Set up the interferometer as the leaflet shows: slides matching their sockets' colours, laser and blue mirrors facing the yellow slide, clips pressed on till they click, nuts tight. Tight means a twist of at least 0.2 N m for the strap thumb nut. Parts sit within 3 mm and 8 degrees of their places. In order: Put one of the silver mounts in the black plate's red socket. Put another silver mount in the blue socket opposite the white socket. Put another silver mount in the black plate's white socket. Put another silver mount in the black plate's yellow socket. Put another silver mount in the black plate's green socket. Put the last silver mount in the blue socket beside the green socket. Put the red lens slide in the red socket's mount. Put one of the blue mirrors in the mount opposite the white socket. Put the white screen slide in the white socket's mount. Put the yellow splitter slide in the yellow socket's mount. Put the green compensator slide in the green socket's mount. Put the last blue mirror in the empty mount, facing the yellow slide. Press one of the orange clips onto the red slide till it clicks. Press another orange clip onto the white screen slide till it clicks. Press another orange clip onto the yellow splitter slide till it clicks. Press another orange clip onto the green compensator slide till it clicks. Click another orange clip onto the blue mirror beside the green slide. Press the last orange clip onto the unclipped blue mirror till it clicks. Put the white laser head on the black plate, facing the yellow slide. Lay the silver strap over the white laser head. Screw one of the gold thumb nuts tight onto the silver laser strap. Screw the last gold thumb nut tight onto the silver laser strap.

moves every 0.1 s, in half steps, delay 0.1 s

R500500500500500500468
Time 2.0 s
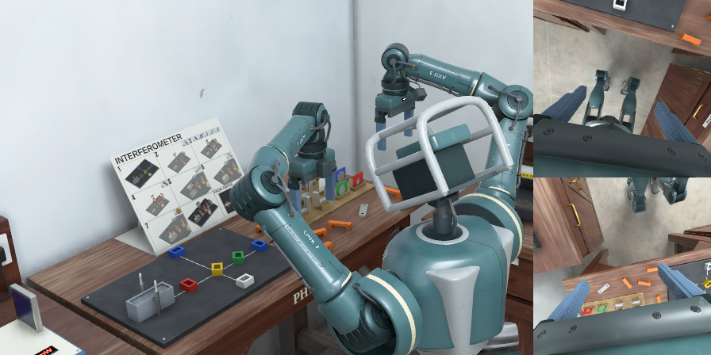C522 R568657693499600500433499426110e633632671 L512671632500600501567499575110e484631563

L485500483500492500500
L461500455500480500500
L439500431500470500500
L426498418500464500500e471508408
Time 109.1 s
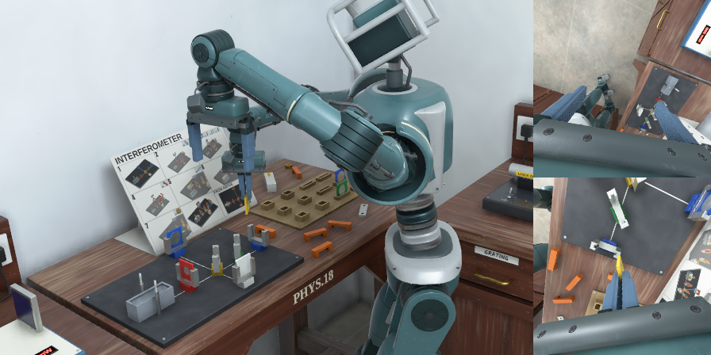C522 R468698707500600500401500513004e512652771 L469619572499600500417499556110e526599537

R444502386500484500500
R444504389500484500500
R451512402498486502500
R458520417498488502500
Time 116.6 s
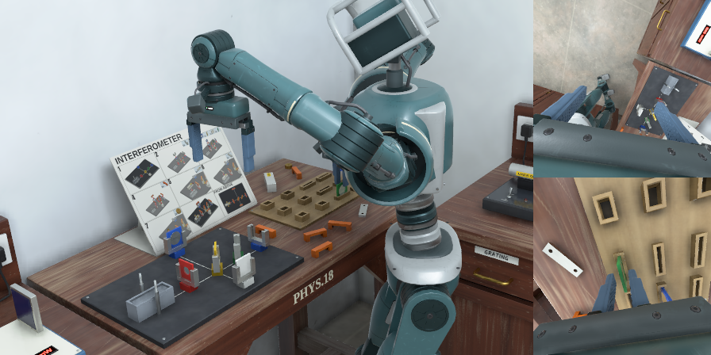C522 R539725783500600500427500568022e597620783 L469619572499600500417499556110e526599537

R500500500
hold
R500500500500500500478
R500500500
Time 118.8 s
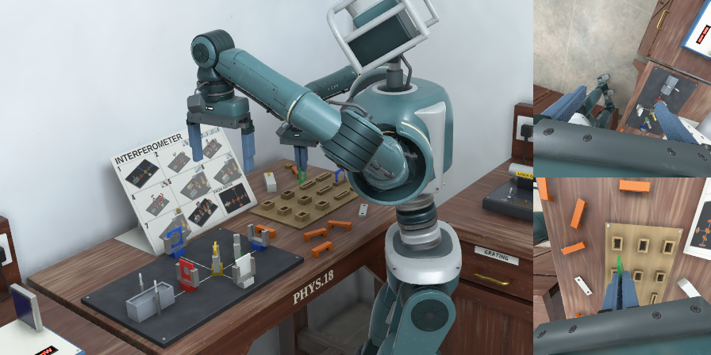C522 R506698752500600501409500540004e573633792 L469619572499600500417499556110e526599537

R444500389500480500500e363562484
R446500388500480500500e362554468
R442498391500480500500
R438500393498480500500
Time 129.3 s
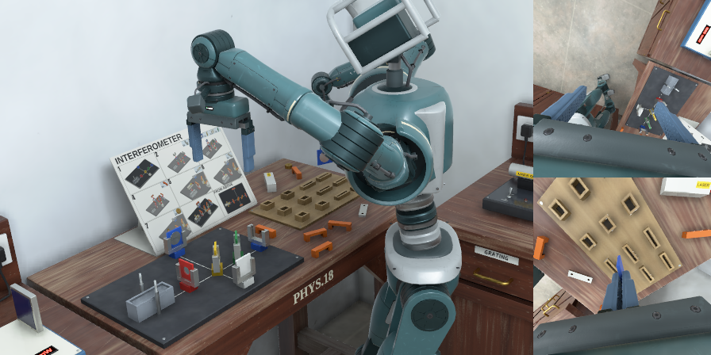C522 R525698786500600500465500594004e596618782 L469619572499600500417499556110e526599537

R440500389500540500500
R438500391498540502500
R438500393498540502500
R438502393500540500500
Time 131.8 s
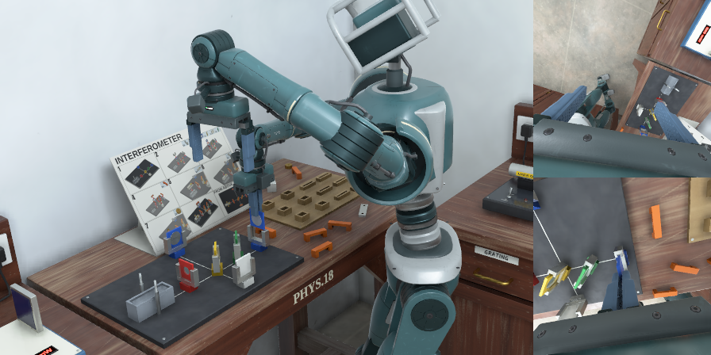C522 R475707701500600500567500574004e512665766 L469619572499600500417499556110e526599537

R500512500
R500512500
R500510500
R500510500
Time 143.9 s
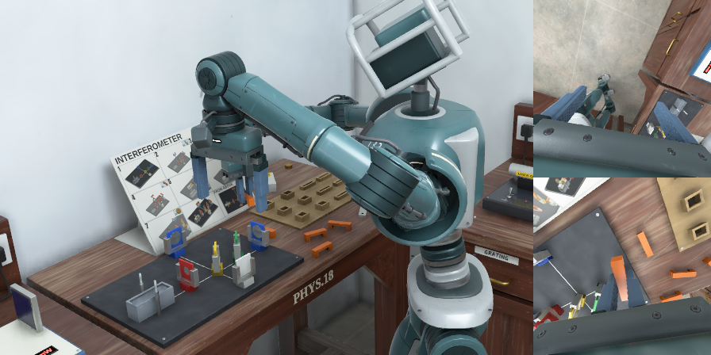C522 R466702713500600501583500555015e539653740 L475619528499600500417499556110e532599493

R440500387500488500500
R438500387500488500500
R438500387500488502500
R440500387500488502500
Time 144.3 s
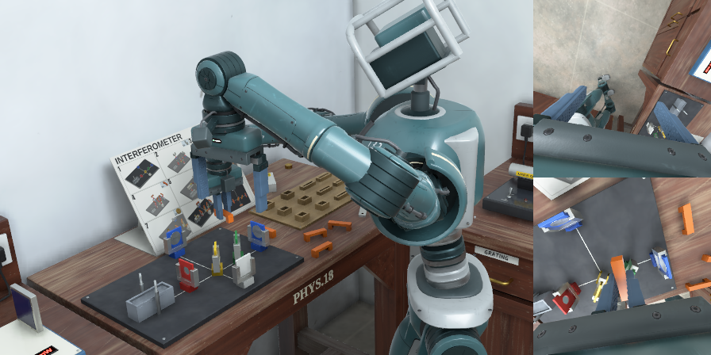C522 R452702689500600501578500563015e520657727 L475619528499600500417499556110e532599493

R440500389500488502500
R440502391498486500500
R447512402500488500500
R454520414500490502500
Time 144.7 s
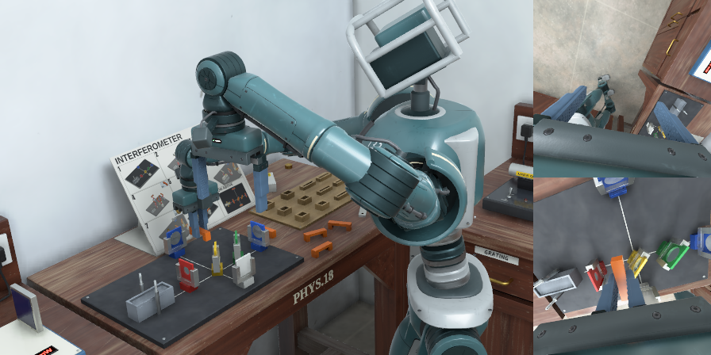C522 R439702665500600500571500570015e504657708 L475619528499600500417499556110e532599493

R467526437500492502500
R477528458500494502500
R489520481
R496508494
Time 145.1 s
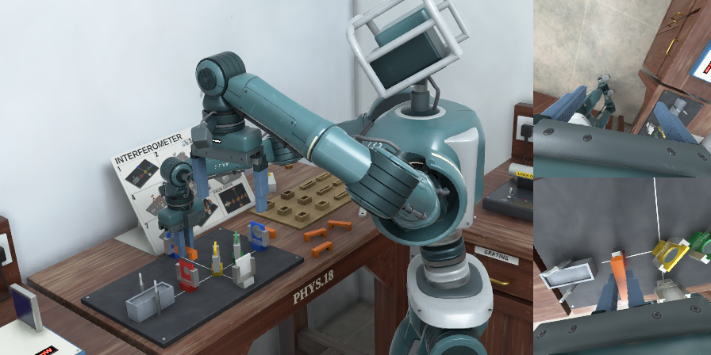C522 R432708653500600501567500574015e497657692 L475619528499600500417499556110e532599493

hold
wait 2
R500504502
R500508502
R500512502
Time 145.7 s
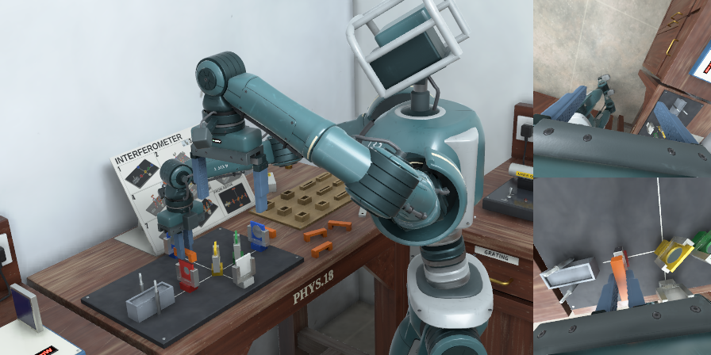C522 R432709653499600501567500574015e497657691 L475619528499600500417499556110e532599493

R498512500
R498512500
R500510500
R500512500
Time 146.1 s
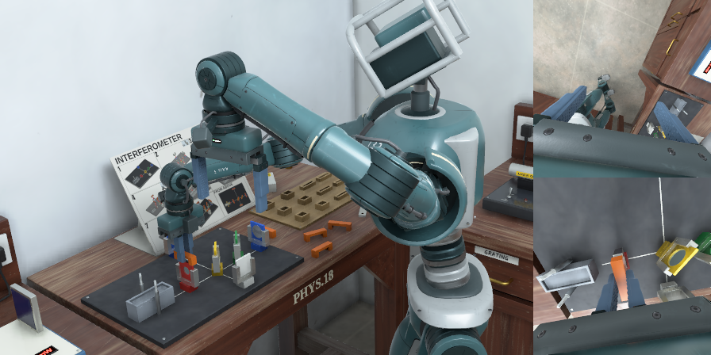C522 R432711653499600501567500574015e497658691 L475619528499600500417499556110e532599493

R500514500500500500500
R500518502
R500512500
R500510500
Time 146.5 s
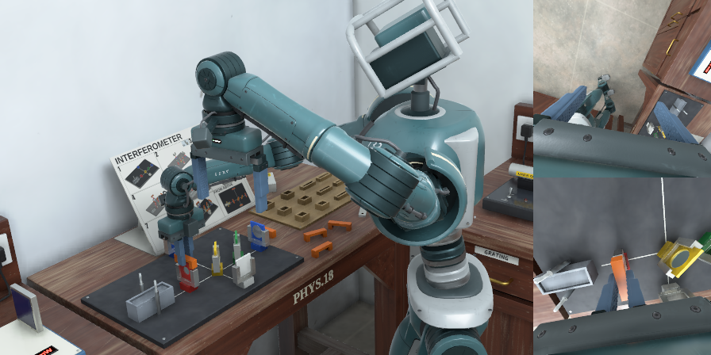C522 R432713653499600500568500574015e498659690 L475619528499600500417499556110e532599493

R500508500
R500514500
R500518500
R500522500
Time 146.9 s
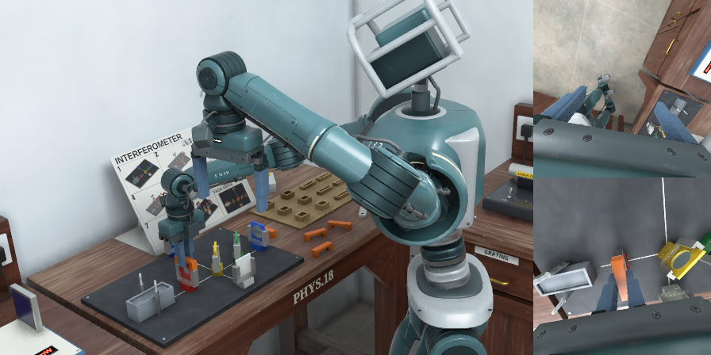C522 R432714653499600501568500574015e498659690 L475619528499600500417499556110e532599493

R500526500
R502530500
hold
hold
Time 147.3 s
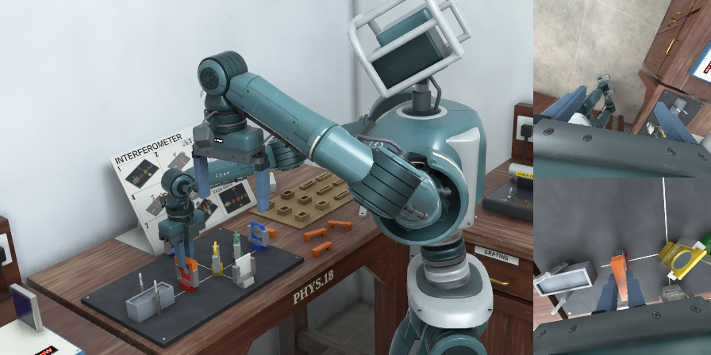C522 R432714653499600500568501574015e498659690 L476619528499600500417499556110e532599493

R496504500
hold
hold
hold
hold
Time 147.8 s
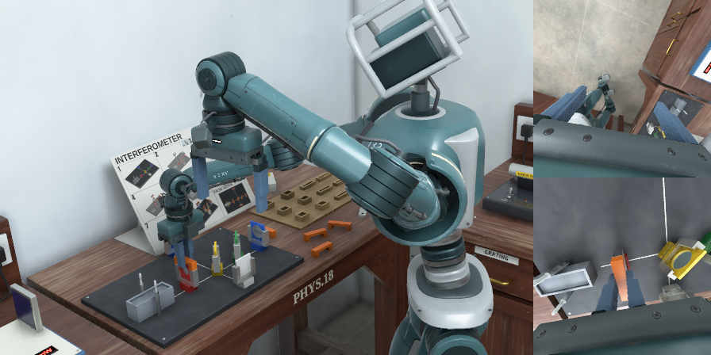C522 R432714653500600501568499574015e497659689 L475619528499600500417499556110e532599493

R500500500500500500500
hold
hold
hold
R498500500500500500518
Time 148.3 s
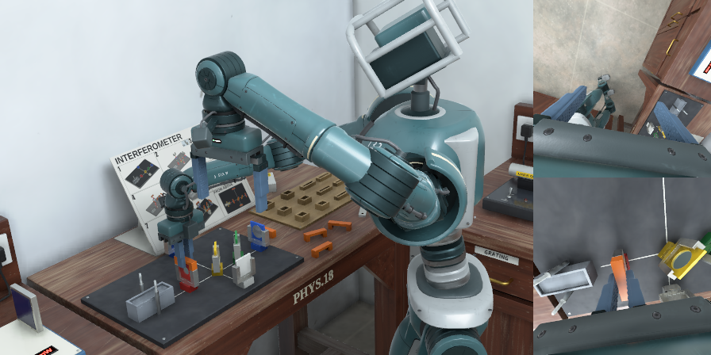C522 R432714653500600501568500574015e497659690 L475619528499600500417499556110e532599493

hold
hold
hold
hold
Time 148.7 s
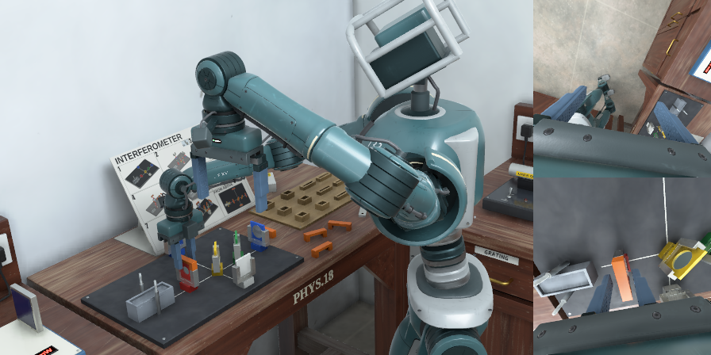C522 R432714653500600501568499574033e497659689 L475619528499600500417499556110e532599493

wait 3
R504480502498500500540
R514454507498500500540
R535428521500502502540
R558420532500504500538
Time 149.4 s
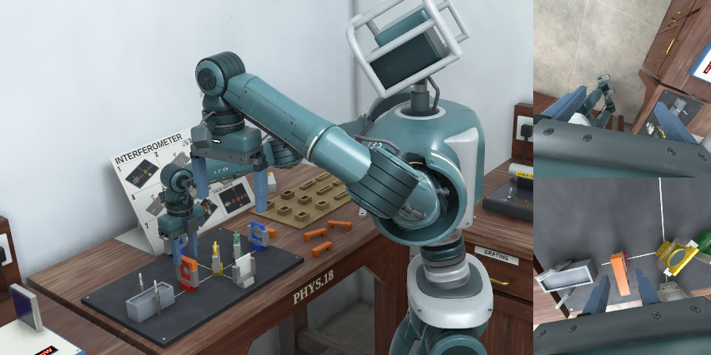C522 R433710653500600500567500574045e498657692 L475619528499600500417499556110e532599493

R583444546
R604478556500502498500
R614496561500504498500
R616502561
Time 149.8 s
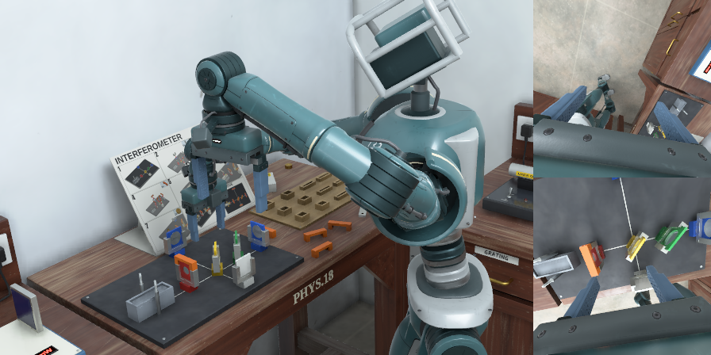C522 R450698662499600500569501572081e506657711 L475619528499600500417499556110e532599493

R614508561500502498500
R614514561500502498500
R612524559498504498500
R610534558
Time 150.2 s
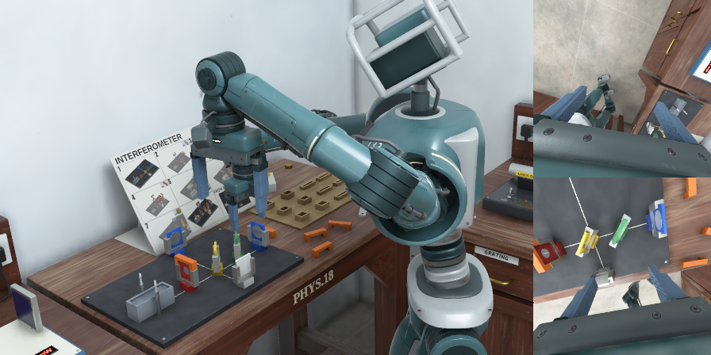C522 R474699675498600501570501571083e525658730 L475619528499600500417499556110e532599493

R606546560500502498500
R598558560500504498500
R590570559
R582576554500502498500
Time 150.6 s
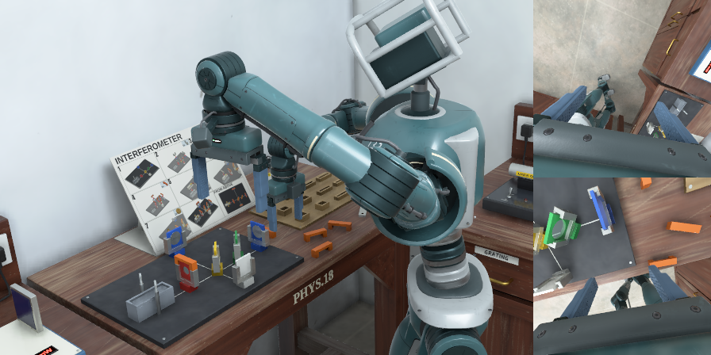C522 R497709687498600500572501569083e549655743 L475619528499600500417499556110e532599493

R573576542500502498500
R562572527
R549560514500502500500
R536544505
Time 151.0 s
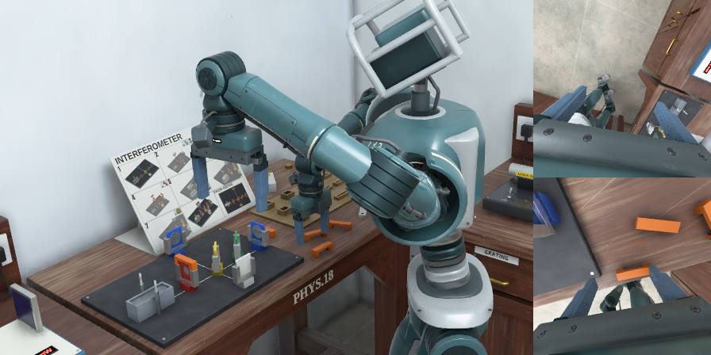C522 R513726696499600500573500568083e565649747 L475619528499600500417499556110e532599493

R518522501
R506506500
hold
hold
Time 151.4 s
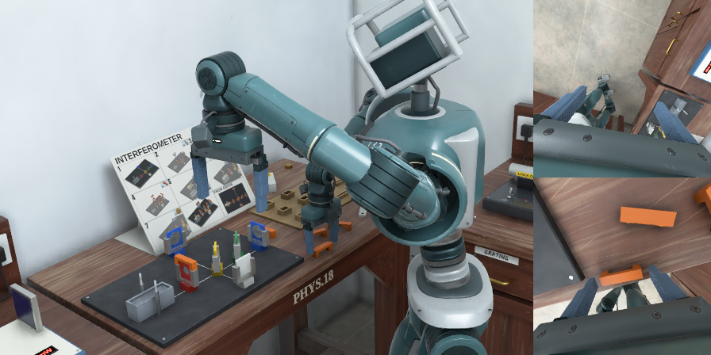C522 R518732697499600500574500567083e567649747 L475619528499600500417499556110e532599493

R498514500
R496524500500500498500
R498518500
hold
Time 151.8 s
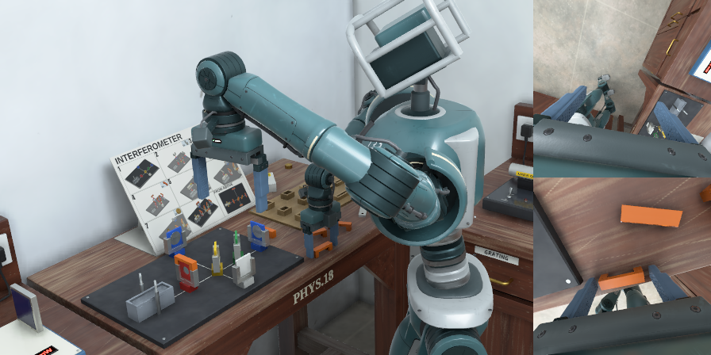C522 R518735697500600500574500567083e566650747 L475619528499600500417499556110e532599493

hold
hold
R498500500500500500460
R498500500500500500460
R500500500500500500460
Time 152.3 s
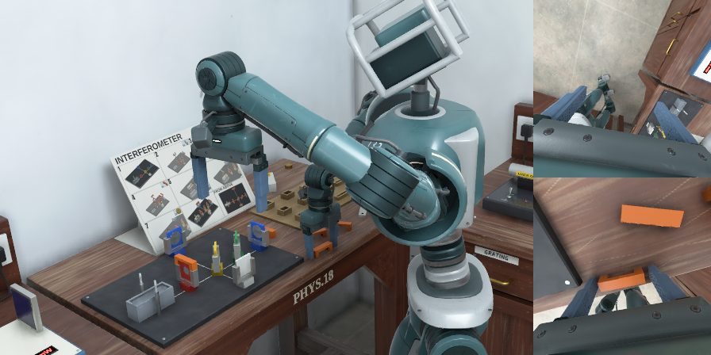C522 R518735697500600501574500567078e566651746 L475619528499600500417499556110e532599493

R500500500500500500460
R500500500500500500490
R500500500500500500490
R500500500500500500490
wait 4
R486468493500498500500
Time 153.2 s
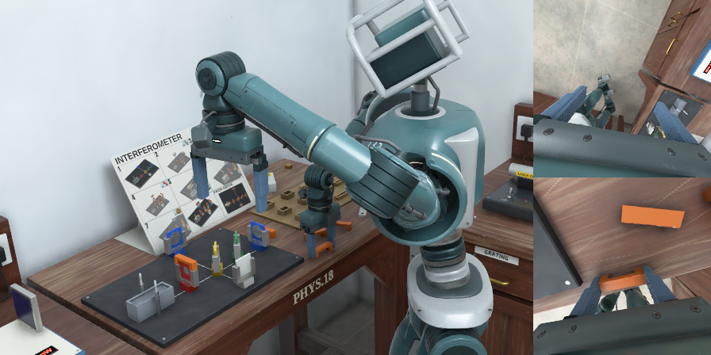C522 R518735697500600501574500567065e566651746 L475619528499600500417499556110e532599493

R471434484
R452416470500498500500
R437412455500496500500
R430416441500496500500e413532477
